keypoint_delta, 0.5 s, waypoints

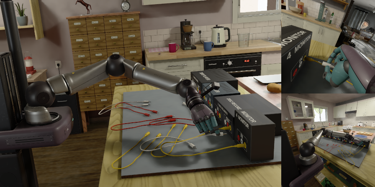R 237 472 1005, 36 86 -37, -9 -36 -93, 0, tips 18 35 106, 19 56 108, 7 45 63, -10 43 56, -22 41 51. Base. Camera 547, -2 28 96, 100 8 0

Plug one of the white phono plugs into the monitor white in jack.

R530538498509493492513494501t501508496i501493496m500500501r500500500l500501500 B500500500
